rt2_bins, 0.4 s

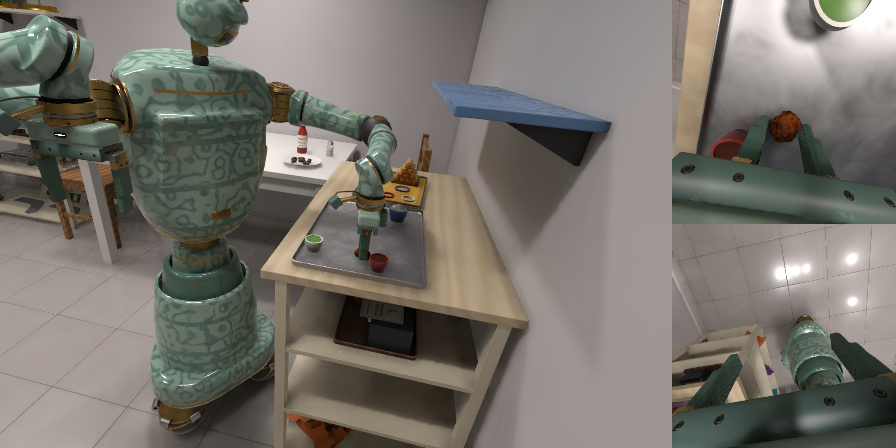R 363 -326 220, 0 0 -100, -82 -58 0, 110. L 539 178 24, -1 1 -100, -67 74 1, 38. Base. Camera 991 -428 460, -60 66 -44, 71 70 8

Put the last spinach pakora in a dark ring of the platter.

0 128 128 128 128 128 128 0 126 130 144 128 127 130 175 128 128 128
